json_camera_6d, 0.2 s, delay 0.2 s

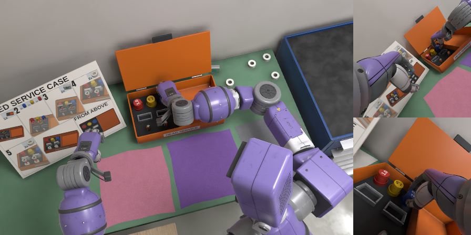R -49 -79 1403, -9 15 99, -37 -92 10, 24, tips 15 27 124, 24 66 125, 6 66 125, -10 43 56. L -245 100 1167, 3 25 97, -1 97 -25, 37, tips 15 -20 124, 21 -73 126, 4 -73 125, -12 -73 121. Base. Camera 1300, -3 -41 -91
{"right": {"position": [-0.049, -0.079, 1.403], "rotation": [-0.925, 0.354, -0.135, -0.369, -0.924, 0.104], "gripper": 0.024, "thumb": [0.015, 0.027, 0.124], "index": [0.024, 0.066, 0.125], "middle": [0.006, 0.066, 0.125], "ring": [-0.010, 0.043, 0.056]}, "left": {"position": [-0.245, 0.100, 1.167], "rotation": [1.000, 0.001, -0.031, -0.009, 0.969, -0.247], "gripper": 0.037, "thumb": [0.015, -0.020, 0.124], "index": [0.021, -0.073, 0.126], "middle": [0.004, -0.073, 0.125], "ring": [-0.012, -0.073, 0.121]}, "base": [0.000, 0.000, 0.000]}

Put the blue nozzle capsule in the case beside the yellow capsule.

{"right": {"position": [-0.049, -0.077, 1.402], "rotation": [-0.925, 0.354, -0.135, -0.369, -0.924, 0.104], "gripper": 0.027, "thumb": [0.015, 0.025, 0.124], "index": [0.024, 0.067, 0.125], "middle": [0.006, 0.068, 0.125], "ring": [-0.010, 0.042, 0.056]}, "left": {"position": [-0.245, 0.099, 1.167], "rotation": [1.000, 0.001, -0.031, -0.009, 0.969, -0.247], "gripper": 0.037, "thumb": [0.015, -0.020, 0.124], "index": [0.021, -0.073, 0.126], "middle": [0.004, -0.073, 0.125], "ring": [-0.012, -0.073, 0.121]}, "base": [0.000, 0.000, 0.000]}
